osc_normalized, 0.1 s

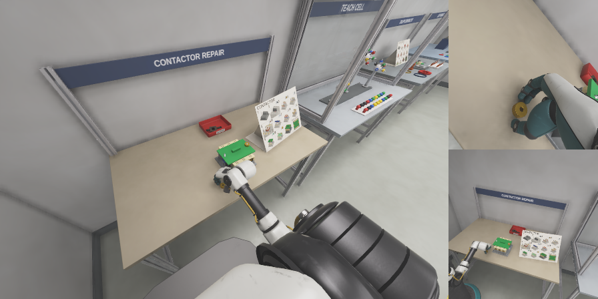R 415 -253 15, 0 0 -100, 93 38 0, 38, tips 15 21 125, 23 73 125, 6 74 126, -10 40 66, -21 39 59. Base. Head -32 46. Camera 59 -46 709, 59 -36 -72, -52 -85 0

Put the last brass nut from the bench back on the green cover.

[0.000, 0.000, 0.000, 0.000, 0.000, 0.000, 0.32, -0.001, 0.041, 0.000, 0.000, -0.030, 0.000, 0.000, -0.041, 0.000, 0.000, 0.000, 0.000, 0.000, 0.000, 0.000, 0.000, 0.000, 0.000, 0.000, 0.000]
